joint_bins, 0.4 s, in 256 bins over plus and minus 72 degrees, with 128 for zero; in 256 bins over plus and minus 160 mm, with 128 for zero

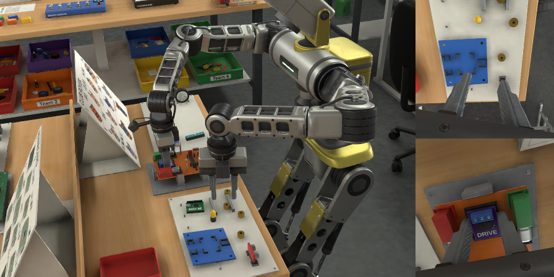R joints 97 9 -111 72 -76 74 65, 501 -21 48, 0 0 -100, -9 -100 0, 35. L joints 123 60 -122 101 -75 85 -74, 435 317 152, 0 0 -100, -94 34 0, 38. Torso joints 401. Base. Camera 769 1293 948, -25 -81 -53, -95 32 -5

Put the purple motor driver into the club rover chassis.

130 129 129 130 129 129 129 58 128 128 128 129 128 128 128 88 128 128 128 128
